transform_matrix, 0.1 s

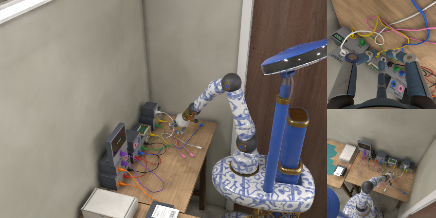R 490 -228 948, 53 -28 -80, 15 96 -24, 25, tips 0 -20 147, 18 11 146, -18 11 146. Base. Camera 140 1453 2189, 20 -82 -54, -98 -21 -4
matrix: -0.834 0.145 0.533 0.490 -0.014 0.959 -0.283 -0.228 -0.552 -0.243 -0.797 0.948; gripper: 0.025; thumb: 0.000 -0.020 0.147; index: 0.018 0.011 0.146; middle: -0.018 0.011 0.146
base: 0.000 0.000 0.000

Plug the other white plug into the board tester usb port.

matrix: -0.852 0.345 0.394 0.473 0.240 0.926 -0.291 -0.226 -0.465 -0.154 -0.872 0.946; thumb: 0.000 -0.020 0.146
